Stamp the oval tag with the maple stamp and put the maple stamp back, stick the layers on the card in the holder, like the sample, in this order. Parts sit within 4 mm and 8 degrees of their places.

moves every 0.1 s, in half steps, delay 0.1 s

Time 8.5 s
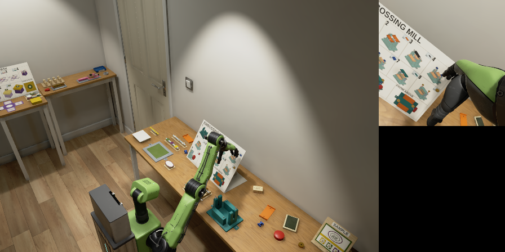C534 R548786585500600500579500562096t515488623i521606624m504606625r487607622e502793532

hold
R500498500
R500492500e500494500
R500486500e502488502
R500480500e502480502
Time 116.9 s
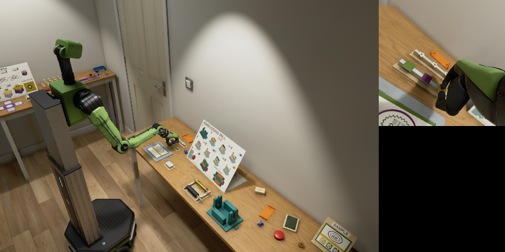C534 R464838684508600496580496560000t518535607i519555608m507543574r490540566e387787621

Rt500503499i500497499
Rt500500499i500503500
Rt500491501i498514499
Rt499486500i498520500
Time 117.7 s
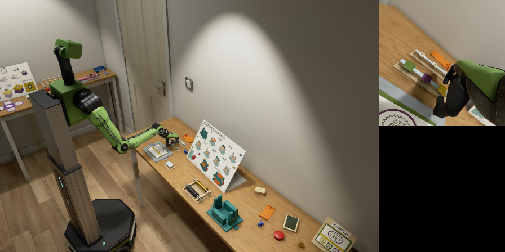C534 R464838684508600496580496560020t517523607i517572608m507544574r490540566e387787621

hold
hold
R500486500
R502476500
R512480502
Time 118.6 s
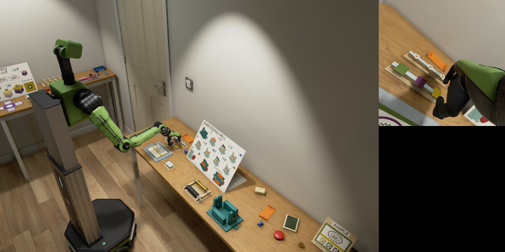C534 R468836685509599494580496560021t517522606i517572608m507544574r490540566e390786622

R506530499500500500500
R502524500
R500520500
R500512500
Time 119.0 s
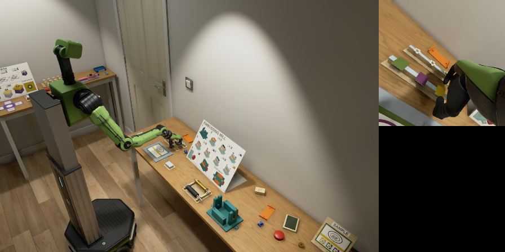C534 R470842685509599494580496560021t517522606i517572608m507544574r490540566e392785624

hold
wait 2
Rt500505500i500495500
hold
Ri501495500
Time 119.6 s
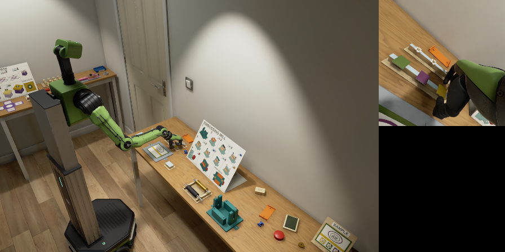C534 R470843685509599494580496560019t517523606i517571608m507544574r490540566e392785624

Ri501495500
Ri501495500
Rt500502500i500495500
Rt500503500i500495500
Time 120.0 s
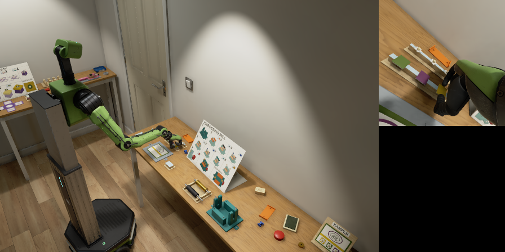C534 R470843685509599494580496560012t517527607i518564608m507544574r490540566e392785624

Rt500500499i500499499
Rt501502498i501498498m500500497r500500498
Rr500500497
Rt500503499i500496499m500500497r500500497
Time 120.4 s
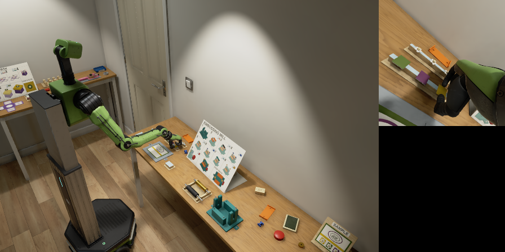C534 R470843685509599494580496560011t517527606i518563608m507544574r490540565e392785624

Rm500500497r500500497
hold
hold
hold
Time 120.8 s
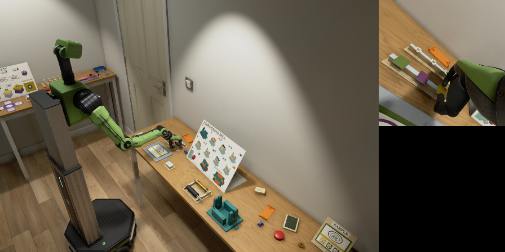C534 R470843685509599494580496560011t517528607i517564609m507544569r490540561e392785624

hold
hold
R498502502
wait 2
R500502500
hold
R500496500
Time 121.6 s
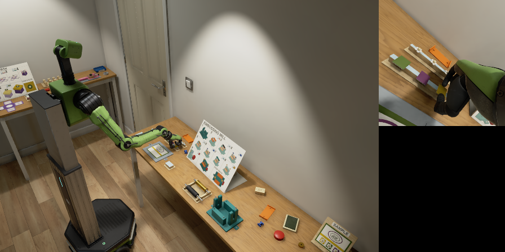C534 R470843685509599494580496560011t517528607i517564609m507544569r490540561e392785624

R500488500
R494478499
R484472499500500500500
R461478496502498502500
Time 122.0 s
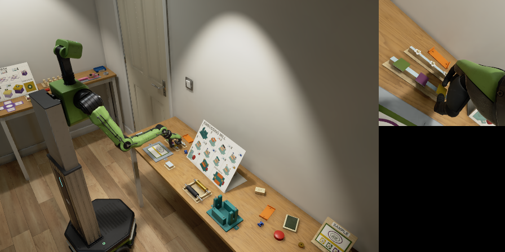C534 R469840685509599494580496560011t517528607i517564609m507544569r490540561e391785624

R430492493507498503500
R411504490509498503500
R405508489509498505500
R405510491509498505500
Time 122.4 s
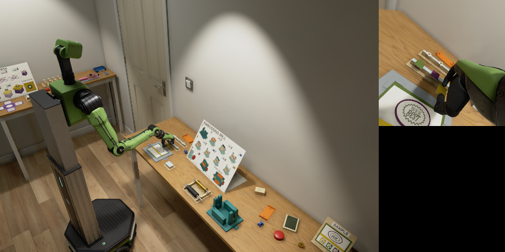C534 R454839683507600499579495561011t517528607i517564609m507544569r490540561e381789618

R406510493509498507500
R407512490509498507500
R409512490511500506500
R424514492509500507500
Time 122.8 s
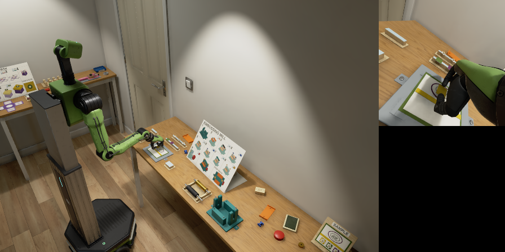C534 R434841681503600506579494561011t517528607i517564609m507544569r490540561e365792610

R451518498505500505500
R476520502
R492516501
R498510500
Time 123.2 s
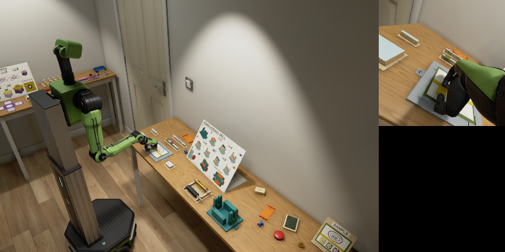C534 R425844680500600510579494561011t517528607i517564609m507544569r490540561e355792607

hold
hold
hold
Rt500501500i501497499
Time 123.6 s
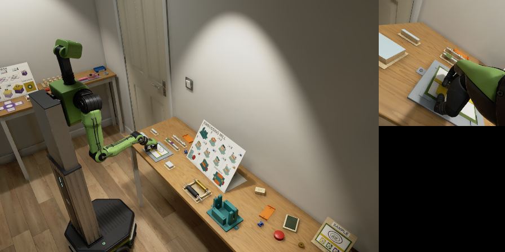C534 R425845680500600510579494561011t517528607i517564609m507544569r490540561e355792608

Rt499500500i500499500
Rt500498500i500502500
Rt500497500i500503500
Rt500495500i499507500m500500501r500500501
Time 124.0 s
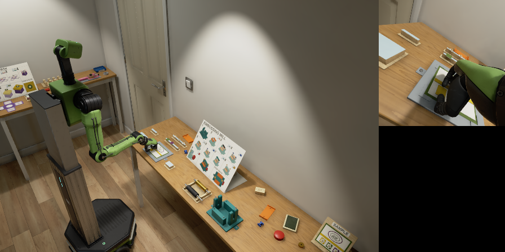C534 R425845680500600510579494561012t517527607i518565609m507544569r490540561e355792608

Rt500497499i499505499m500500503r500500503
Rm500500504r500500503
Rr500500503
Rm500500502r500500502
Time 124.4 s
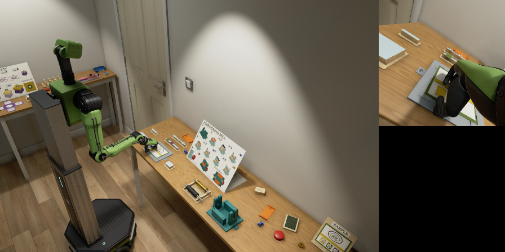C534 R425845680500600510579494561018t517523606i517570608m507544573r490540564e355792608

hold
Rr500500501
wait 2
R500496500
R498490500
R491490495498500502500
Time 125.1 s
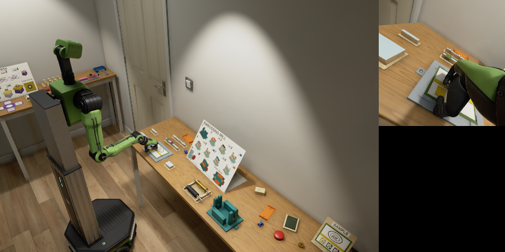C534 R425844680500600510579494561018t517523606i517570608m507543574r490540566e355792608

R484492488497500505500
R482498487495500505500
R484506490495500505500
R489512496497500505500
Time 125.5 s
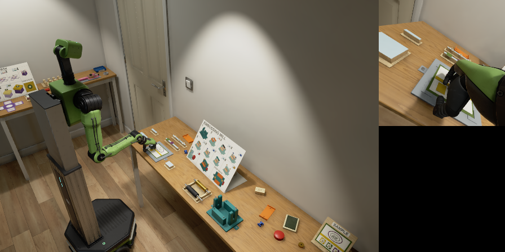C534 R422843678497600507579498561018t517523606i517570608m507543574r490540566e354792606

R496514499
R500512500
R500510500
hold
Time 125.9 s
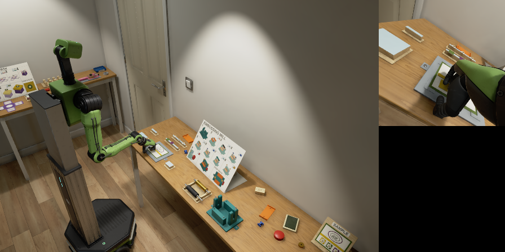C534 R421846677496600506579499561018t517523606i517570607m507543574r490540566e353792607

R498508498
hold
hold
R500492500t499498500i499503502
R505478505i499504502
